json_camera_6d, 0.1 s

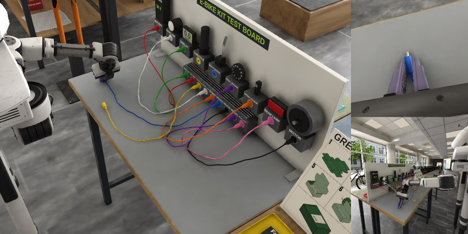R -315 -169 1720, -27 36 89, 84 -36 40, 12. Base. Camera 1036, 0 -75 -67
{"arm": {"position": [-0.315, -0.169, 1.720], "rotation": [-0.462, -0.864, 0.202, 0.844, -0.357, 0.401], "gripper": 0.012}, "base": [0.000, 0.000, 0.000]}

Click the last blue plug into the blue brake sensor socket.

{"arm": {"position": [-0.313, -0.178, 1.709], "rotation": [-0.442, -0.872, 0.210, 0.857, -0.342, 0.385], "gripper": 0.000}, "base": [0.000, 0.000, 0.000]}
